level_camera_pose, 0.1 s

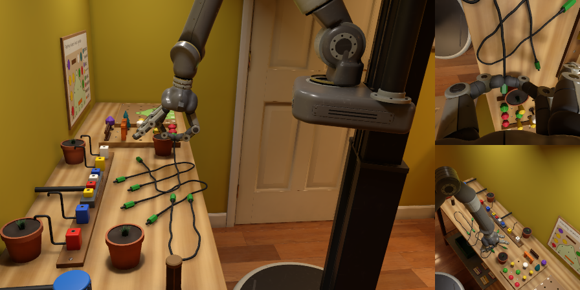R -122 396 1081, -15 99 1, -99 -15 -7, 0, tips 0 -18 158, 30 113 166, 0 4 161, -30 110 169. Camera 481, 2 35 94, 100 -6 0
R470599520485599501401485493000t500500500i500500500m500500500r500500500

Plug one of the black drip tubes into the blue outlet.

R467590517476597506403475507000t500509495i500501499m500485490r500498502
